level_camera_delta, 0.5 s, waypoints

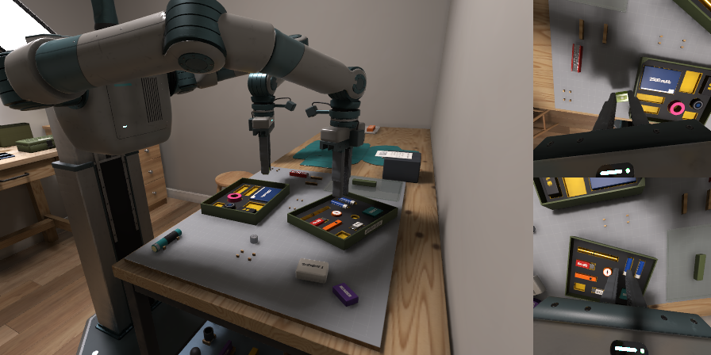R 176 290 689, 0 100 0, 69 0 72, 17. L -13 289 899, 0 100 1, -15 1 -99, 27. Base. Camera 1180, -1 34 94, 100 4 0

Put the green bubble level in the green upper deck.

R468500341500434500531 L586494320500540500473 B500500500
